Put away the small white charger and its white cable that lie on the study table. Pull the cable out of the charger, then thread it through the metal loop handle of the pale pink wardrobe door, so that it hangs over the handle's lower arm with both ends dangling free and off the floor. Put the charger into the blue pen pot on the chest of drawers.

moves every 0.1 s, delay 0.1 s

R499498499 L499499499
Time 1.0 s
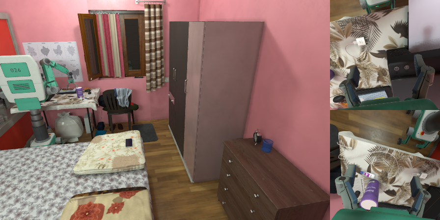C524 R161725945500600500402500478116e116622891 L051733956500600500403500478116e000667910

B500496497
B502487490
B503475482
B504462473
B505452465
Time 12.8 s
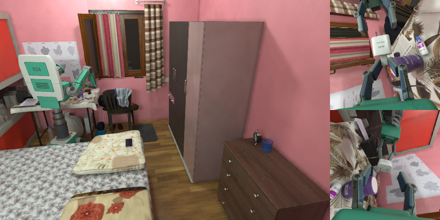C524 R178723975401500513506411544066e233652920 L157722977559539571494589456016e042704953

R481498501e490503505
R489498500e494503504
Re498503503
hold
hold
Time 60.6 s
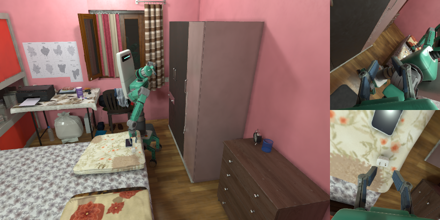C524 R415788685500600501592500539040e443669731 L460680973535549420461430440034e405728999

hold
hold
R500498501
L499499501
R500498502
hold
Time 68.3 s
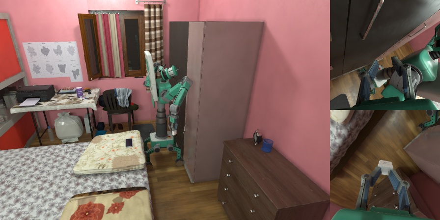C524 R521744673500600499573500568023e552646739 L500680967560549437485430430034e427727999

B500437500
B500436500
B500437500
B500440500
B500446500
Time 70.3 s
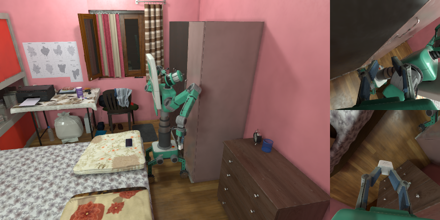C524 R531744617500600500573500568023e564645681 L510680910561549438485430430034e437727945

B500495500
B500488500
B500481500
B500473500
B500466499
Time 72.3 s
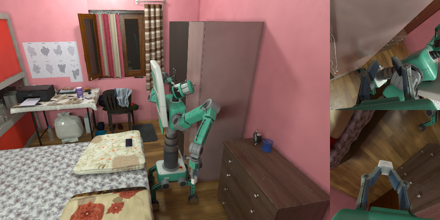C524 R549744510500600500573500568023e582645574 L530680803560549437484430430034e457727838

B499440499
B500445499
B500450499
L500500503 B500455500
B500461500
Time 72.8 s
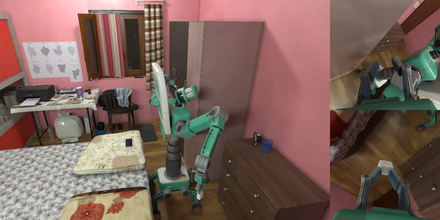C524 R553745482500600500574500568023e586645550 L535680776560550437484430430034e462728814

B500468500
B500475499
B500482500
B499489500
B500495501
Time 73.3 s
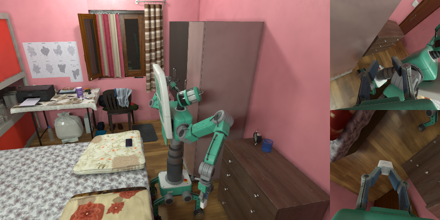C524 R555744468500600500574500568023e589645533 L538680761560550437484430430034e465728797

B504495510
B511490526
B518482543
B524476555
B528473562
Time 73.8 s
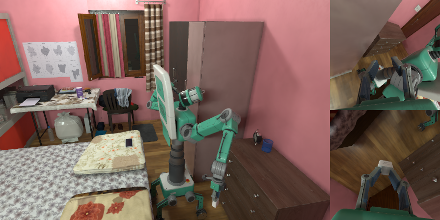C524 R579743469501600499567500574023e602645534 L532681760566549443491430429034e459727789

B529473565
B527475563
B523479554
B517485541
B510492524
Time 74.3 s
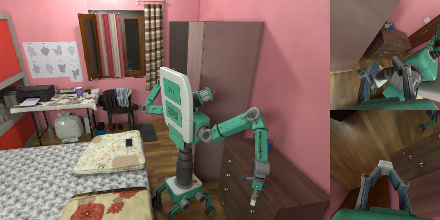C524 R637745475500600500549500587023e645645545 L527680747577550459507430428034e447727761

hold
hold
R497497501
hold
hold
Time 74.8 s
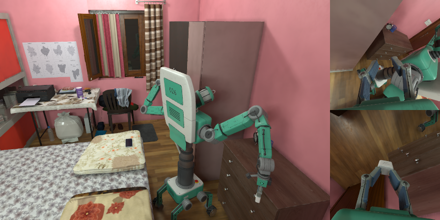C524 R641744478501600499546500589023e651645550 L525680748578549461509430429034e445728756

hold
hold
hold
hold
R503497507500499500500
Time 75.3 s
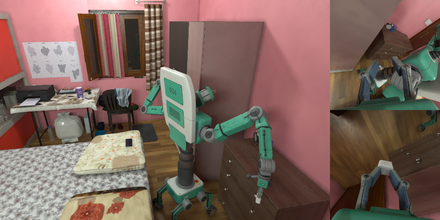C524 R642744477500600500546500589023e651645549 L525680747578549461509430429034e445727756

R508495515500498500500
R515491528500496500500
R521488539500495500500
R526486548500494500500e504491549
R528486552501493500500e503494554
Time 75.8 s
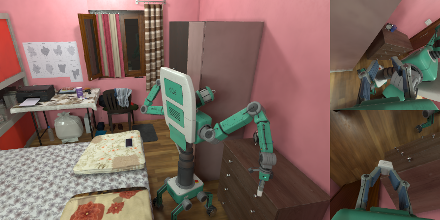C524 R651740494500600499539501592023e653641566 L525680747578549461509430429034e445727756

R529486554501493500500e499495555
R529486553501493500500e496496555
R530485553501493500500e493498554
R530486552501493500500e490500551
R529486552501493500500e487502549
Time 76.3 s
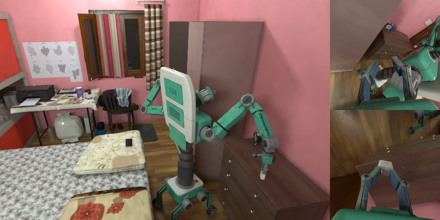C524 R668733524500600499527501596023e650640596 L525680747578549461509430429034e445727756

R529486552501493500500e486504547
R530485552501493499500e484505544
R530485552501493499500e484506540
R530486552501493500500
R530486551501493500500
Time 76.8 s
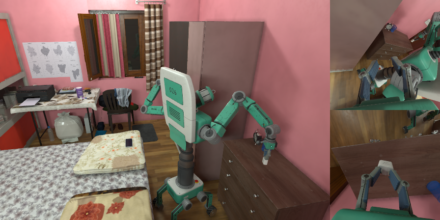C524 R682727550500600499515501599023e643642617 L525680748578549461509430429034e445727756

R531488551501493500500e486510528
R531490552501494499500e489510524
R531494552501494499500e487498510
R531497552501494500500e488486495
R531498551501494500500e492483487
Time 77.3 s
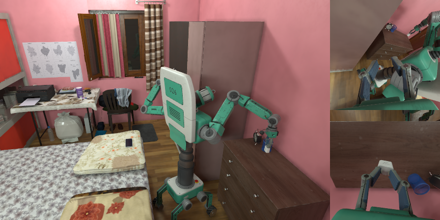C524 R701723583499600499501501600023e635644629 L525680748578549461509430429034e445727756

R532499551501494499500e498486484
R532500552501494499500e504493486
R532500553501494499500e510501491
R532499553501494499500e514509498
R531500551501495499500e517518504
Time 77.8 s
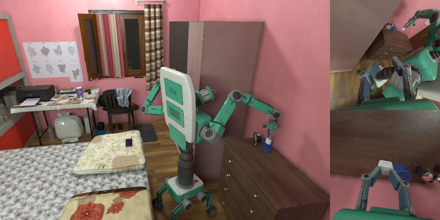C524 R718723612499600499490501599023e638643624 L525680748578549461509430429034e445727756

R529500548501495499500e518523507
R525500542501495499500e518523507
R519499530e515518504
R512499517502498499500e511512501
R506498506
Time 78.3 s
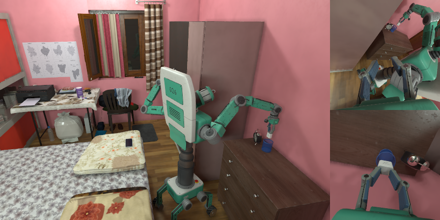C524 R729724632500600499483501599023e645652627 L525680748578549461509430429034e445727756

hold
R500498498500500500500
hold
hold
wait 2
R499498497
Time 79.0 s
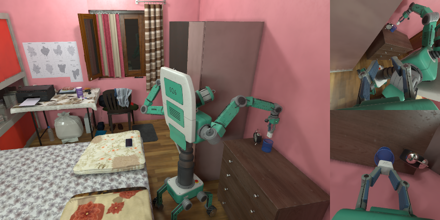C524 R730724633500600500482500598023e647654627 L525680748578549461509430429034e445727756

hold
hold
hold
R500504498
R500512497
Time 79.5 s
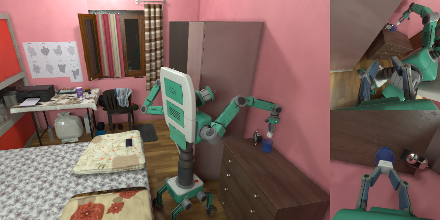C524 R730725633500600500482500598023e647654627 L525680748578549461509430429034e445727756

R500522497
R500529498
R500534498
R500536498
R499533499
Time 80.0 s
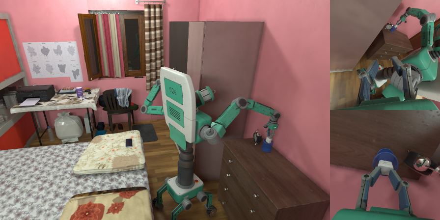C524 R730740632500600500482500598023e649658628 L525680748578549461509430429034e445727756

R499530499e506516506
R500524498
R500519499
R499512499
R499507499
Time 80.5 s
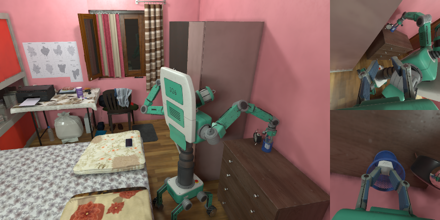C524 R730755632500600500482500598023e653665630 L525680748578549461509430429034e445727756

hold
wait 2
R499499498500500500510
R499499498500500500505
hold
hold
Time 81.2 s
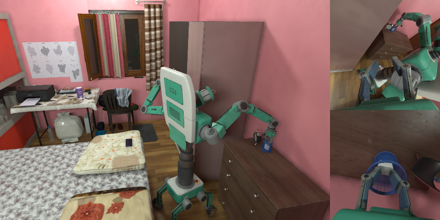C524 R730756632500600500482500598023e653666630 L525680748578549461509430429034e445727756

hold
R500499499
hold
hold
R500491499
R499481499
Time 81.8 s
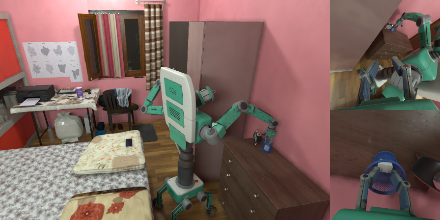C524 R730755632500600500482500598028e653665629 L525680748578549461509430429034e445727756

R498467499
R495457498
R488453496e482476501
R478455495501500501500
R470459494e472464494
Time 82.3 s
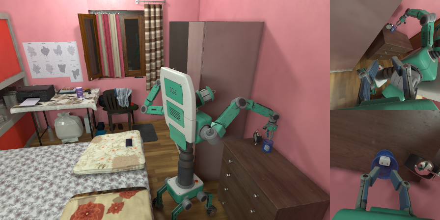C524 R726735632500600500482500598028e644653629 L525680748578549461509430429034e445727756

R467463493e472461484
R473472493e478468482
R482482495e486480486
R492492497e494491493
Re499498498
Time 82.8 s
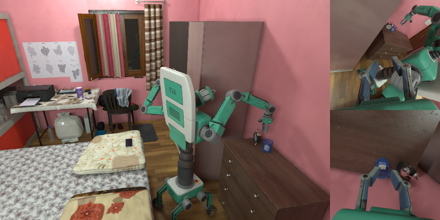C524 R713721629500600501482499598028e634638622 L525680747578549461509430429034e445727756

hold
hold
hold
hold
hold
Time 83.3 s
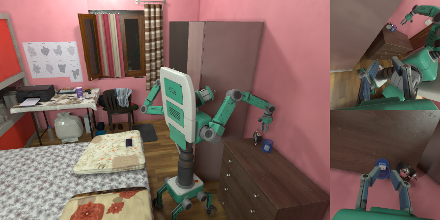C524 R713721629500600501482499598028e634638621 L525680748578549461509430429034e445727756

hold
hold
hold
hold
hold
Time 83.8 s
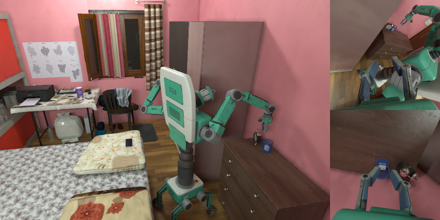C524 R713721629500600501482499598028e634638621 L525680748578549461509430429034e445727756

done
